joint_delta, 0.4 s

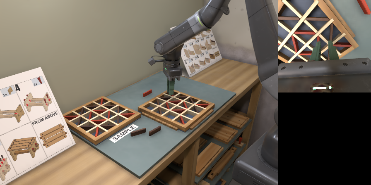R joints -9 39 88 0 54 -49, 556 8 76, 0 0 -100, 84 -53 0, 18. Torso joints 487. Base. Camera -85 767 575, 66 -59 -46, -67 -74 -1

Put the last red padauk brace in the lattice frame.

R503578343500580315500
